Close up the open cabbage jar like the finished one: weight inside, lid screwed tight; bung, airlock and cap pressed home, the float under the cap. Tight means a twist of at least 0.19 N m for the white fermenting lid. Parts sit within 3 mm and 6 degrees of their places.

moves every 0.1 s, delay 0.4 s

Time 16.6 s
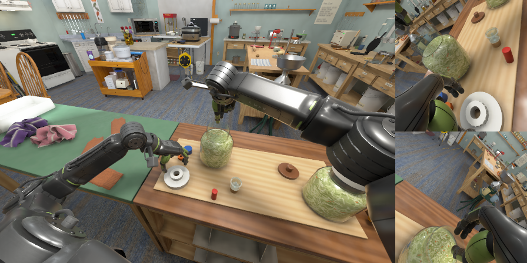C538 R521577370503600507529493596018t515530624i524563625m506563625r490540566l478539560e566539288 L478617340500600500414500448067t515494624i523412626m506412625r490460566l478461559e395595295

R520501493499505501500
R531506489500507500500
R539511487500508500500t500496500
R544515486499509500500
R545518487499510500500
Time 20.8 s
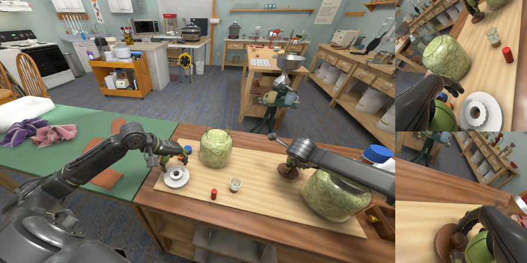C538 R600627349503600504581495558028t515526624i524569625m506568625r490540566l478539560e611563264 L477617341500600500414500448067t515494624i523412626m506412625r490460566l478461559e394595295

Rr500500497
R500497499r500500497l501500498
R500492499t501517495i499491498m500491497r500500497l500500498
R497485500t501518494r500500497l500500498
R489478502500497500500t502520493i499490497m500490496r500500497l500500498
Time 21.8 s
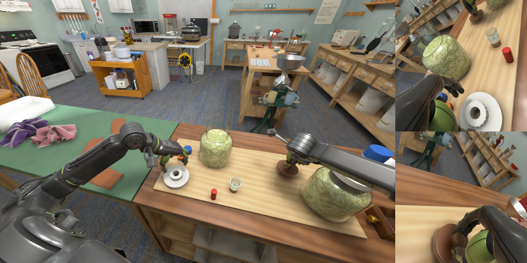C538 R596620350503600504579495561019t515531624i524565625m506564625r491540559l479540553e610559265 L477617340500600500414500448067t515494624i523412626m506412625r490460566l478461559e394595295

R463462509500491501500
R462462509500491501500t502520493i498490497m499490496r499501499
R462464508501491501500t501519494i498491497r500502499
R461465508501491501500t501518494m499491496
R460466509501491500500
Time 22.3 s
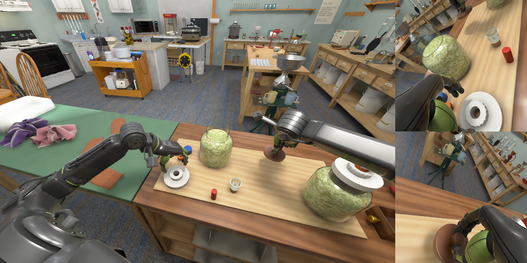C538 R576600355501600505567496574019t515531624i524565625m507564625r490541557l478542551e603550271 L477617340500600500414500448067t515494624i523412626m506412625r490460566l478461559e394595295

R459468510500491500500i499492497
R456471510500490500500
R455474511501490500500i499491497
R453480511501491500500t502519493m500490496
R453487511501491499500t502520493i498490497
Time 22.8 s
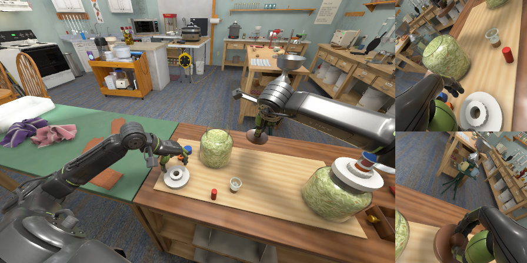C538 R557584360499600506555495583019t515530624i523565625m506564625r490543556l478542551e595543277 L477617340500600500414500448067t515494624i523412626m506412625r490460566l478461559e394595295

R458496510500492498500
R466502508500493498500
R475505506500495499500t502521493
R484506503501497500500
R493503500501498500500
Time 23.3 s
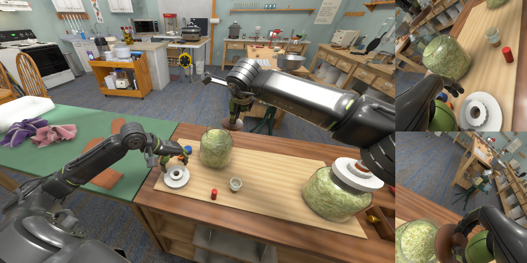C538 R532575367499600506540495592019t515531624i523565625m506564625r490543556l478542551e577537284 L477617340500600500414500448067t515494624i523412626m506412625r490460566l478461559e394595295

R498500499
hold
hold
R500502498
R499506498
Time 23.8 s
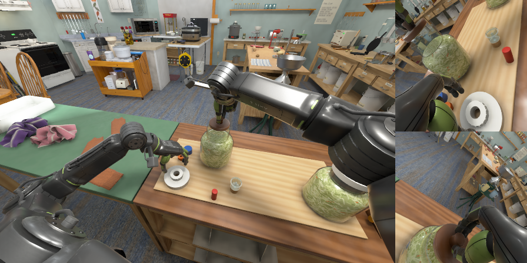C538 R522577370501600506533494594019t515531624i523565625m506564625r490543556l478542551e566538287 L478617340500600500414500448067t515494624i523412626m506412625r490460566l478461559e395595295

R500509498
R500511498
R501513498
R501515498t501520493
R501516498
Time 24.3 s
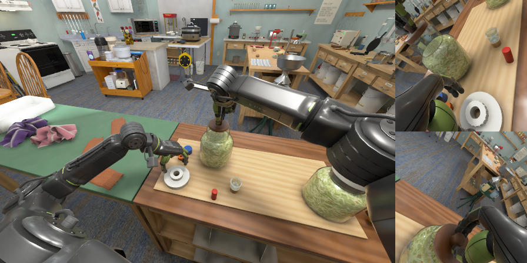C538 R521580370501600506533494594019t515531624i523565625m506564625r490543556l478542551e566540288 L477617340500600500414500448067t515494624i523412626m506412625r490460566l478461559e395595295

R500515498
R500511498
R501507498
R501504498
R501502498
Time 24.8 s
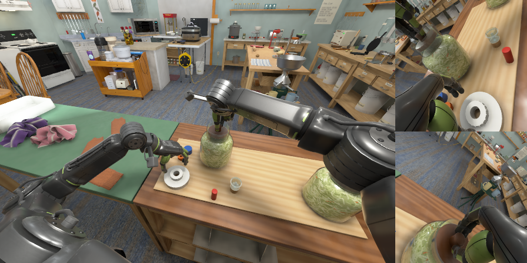C538 R521588370501600506533494594019t515531624i523565625m506564625r490543556l478542551e567543288 L477617340500600500414500448067t515494624i523412626m506412625r490460566l478461559e395595295

hold
hold
Rt500510497i499495499m500495498
Rt500499500i500499500m500499500
Rt500498500i500502500m500502500
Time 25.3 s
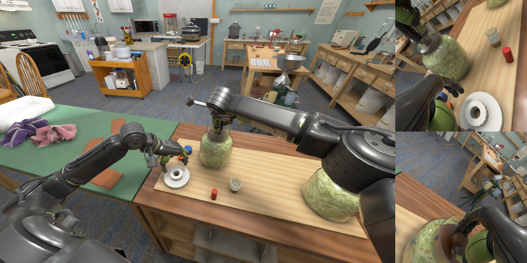C538 R521592370501600506533494594019t515531624i523565625m506564625r490543556l478542551e568545289 L477617340500600500414500448067t515494624i523412626m506412625r490460566l478461559e395595295

Rt500496500i500504500m500504500
R500500498i500504500m500504500
hold
R500499499t500497500i501500500m500502500r500498503l501498502
Rr500497504l501497503
R501493498i500500501r500499505l500499504
R501482498i500501500r500499503l500499503
